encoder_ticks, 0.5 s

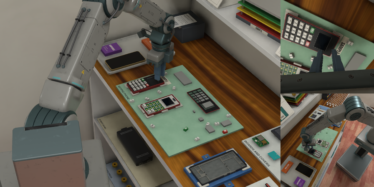R joints 32 52 -14 82 14 49 -95, 516 -390 50, -1 1 -100, 71 -71 -1, 20. Torso joints 566. Base. Camera -818 -54 1094, 76 -15 -64, -19 -98 0
2412,2641,1894,2976,2210,2601,965,20,566,0,0,2048

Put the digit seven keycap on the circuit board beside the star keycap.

2395,2764,1834,2758,2275,2703,1257,20,566,0,0,2048
